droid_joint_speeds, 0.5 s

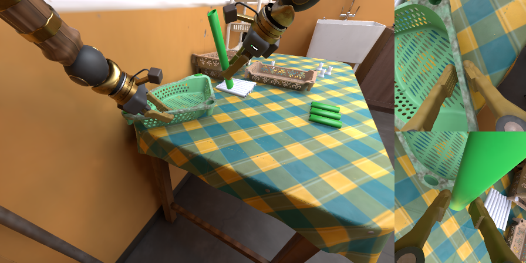R joints 93 50 72 97 -109 -38 -1, 598 -220 153, 54 29 -79, 76 -57 31, 30. L joints 100 -9 12 65 67 -30 37, 576 -35 47, 20 -66 -73, -97 -3 -23, 8. Torso joints 375. Camera 172 -21 296, 77 -19 -61, -24 -97 0

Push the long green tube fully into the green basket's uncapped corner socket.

[-0.37, 0.00, 0.23, 0.15, -0.75, 0.14, 0.95, 1.00, 0.00, 0.00, 0.00, 0.00, 0.00, 0.00, 0.00, 1.00, 0.000]
